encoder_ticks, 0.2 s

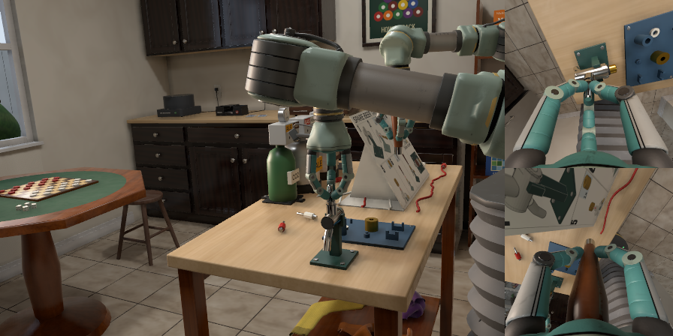R joints 115 41 -107 87 -107 111 -2, 537 -267 213, 0 0 -100, -99 -16 0, 20, tips 0 -17 145, 16 9 145, -16 9 145. L joints 106 29 -100 103 -109 103 -18, 482 112 153, 0 1 -100, 53 -85 -1, 4, tips 0 9 146, 9 -5 146, -9 -5 146. Torso joints 356. Base. Camera -65 847 411, 71 -67 -21, -70 -71 -7
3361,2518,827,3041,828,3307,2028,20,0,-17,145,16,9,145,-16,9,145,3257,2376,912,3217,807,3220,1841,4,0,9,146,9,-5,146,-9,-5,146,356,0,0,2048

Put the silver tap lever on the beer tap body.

3361,2518,827,3040,828,3307,2028,5,1,-10,142,1,1,137,-5,7,141,3252,2376,910,3218,804,3216,1843,1,0,-4,139,-9,6,134,8,6,134,356,0,0,2048
